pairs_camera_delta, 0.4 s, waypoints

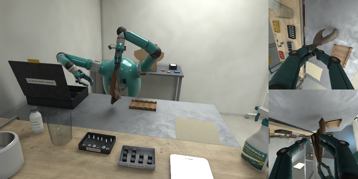R -350 -42 1334, 73 63 -25, 52 -28 80, 30, tips 0 -24 145, 12 23 147, -12 23 146. L -111 -172 1187, -10 99 -11, 12 12 99, 0, tips 0 7 147, 12 -3 148, -12 -4 148. Base. Camera 621, 3 -93 -36

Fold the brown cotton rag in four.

R: rotation rx=+0.5 ry=-0.4 rz=+0.5 grip=+1 thumb thumb_x=+0 thumb_y=-1 thumb_z=+0 index index_x=+0 index_y=+0 index_z=+0 middle middle_x=+0 middle_y=+0 middle_z=+0 | L: position x=+0 y=+0 z=+0 thumb thumb_x=+0 thumb_y=-10 thumb_z=-4 index index_x=+0 index_y=+9 index_z=-4 middle middle_x=+0 middle_y=+8 middle_z=-4 | base forward=+0 left=+0 turn_left=+0.0
